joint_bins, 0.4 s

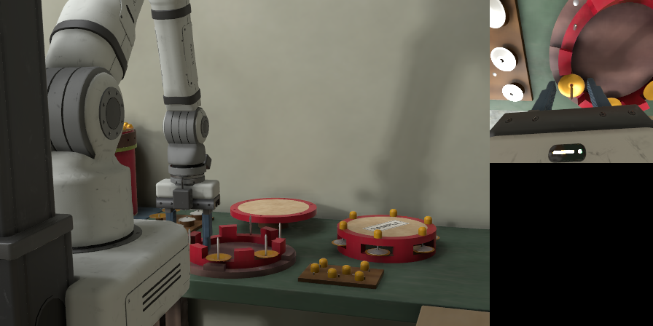R joints 1 39 127 1 14 -4, 467 -9 36, 1 0 -100, 4 -100 0, 54. Torso joints 511. Base. Camera -736 -436 397, 95 25 -16, 25 -97 -2

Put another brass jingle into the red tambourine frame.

124 104 125 127 155 133 133 128 128 128 128
